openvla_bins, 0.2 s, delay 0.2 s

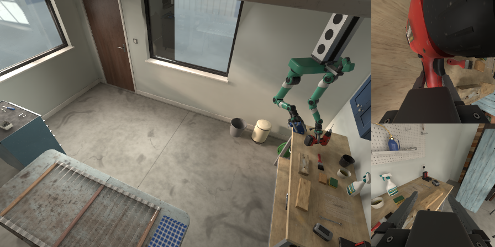R 1069 68 1758, 13 89 -45, -99 8 -12, 80. L 1492 214 2159, 2 98 17, -6 17 -98, 36. Base. Camera 2569, 3 -71 -70

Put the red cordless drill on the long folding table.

128 128 128 128 128 128 255 128 128 128 128 128 128 0 128 128 128
